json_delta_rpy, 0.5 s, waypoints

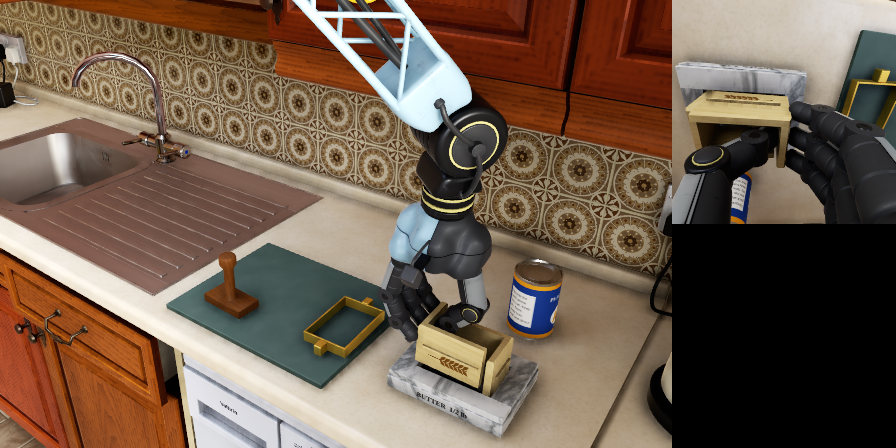R 811 -88 921, 6 12 -99, -48 87 8, 4, tips 0 -16 176, 30 13 178, 0 12 178, -30 11 178. Camera 379 -628 1428, 42 78 -48, 88 -47 0

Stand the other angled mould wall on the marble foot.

{"arm": {"position": {"x": 4.7, "y": -1.0, "z": -14.5}, "rotation": {"roll": -1.7, "pitch": -0.3, "yaw": 0.0}, "grip": 0.00, "thumb": {"thumb_x": 0.0, "thumb_y": 17.1, "thumb_z": -7.5}, "index": {"index_x": 0.0, "index_y": -10.0, "index_z": -4.0}, "middle": {"middle_x": 0.0, "middle_y": -8.8, "middle_z": -3.3}, "ring": {"ring_x": 0.0, "ring_y": -7.0, "ring_z": -2.0}}}
